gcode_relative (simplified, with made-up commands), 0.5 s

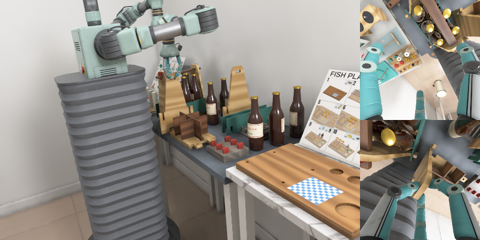R 339 -53 294, -1 5 -100, 1 -100 -5, 20, tips 0 -8 148, 18 13 147, -18 13 148. L 407 198 428, 0 0 -100, 0 -100 0, 142, tips 0 82 147, 71 -41 147, -71 -41 147. Base. Camera -226 -1399 538, 38 87 -31, 90 -43 -11

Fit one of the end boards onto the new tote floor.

T1 G91 G1 X-0.3 Y-12.1 Z-1.4 A-0.6 B-0.1 C0.0 S4.7
T2 G91 G1 X-0.1 Y0.6 Z-0.1
